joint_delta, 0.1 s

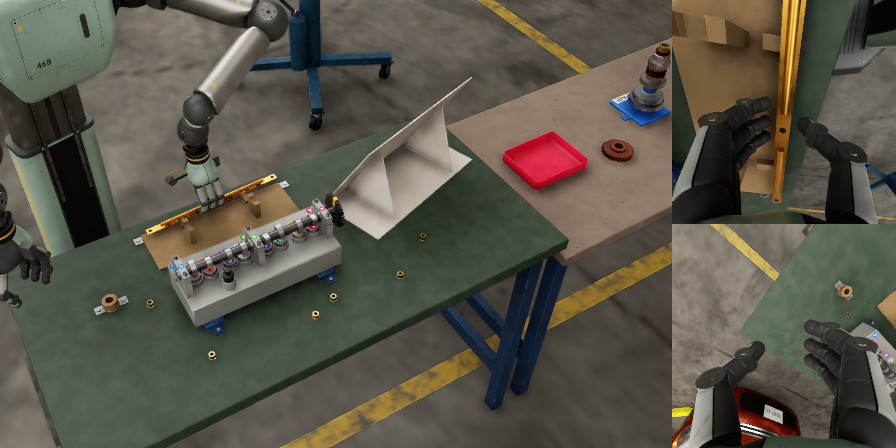R joints 124 47 -129 84 -79 24 3, 574 -376 320, 0 1 -100, -48 88 1, 45, tips 0 -32 145, 23 31 147, 0 31 147, -23 31 147. L joints 78 37 -112 119 -68 -24 158, 370 171 35, 2 -1 -100, -98 19 -3, 29, tips 0 25 144, 23 -23 146, 0 -23 146, -23 -23 146. Torso joints 855. Base. Camera 1643 -614 1438, -49 49 -72, 71 71 0

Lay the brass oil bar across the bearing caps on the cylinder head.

R500500500500500500500501t500499500i500501500m500500500r500501500 L486498497486513490481494t500495499i500504499m500503499r500504499 B500500500
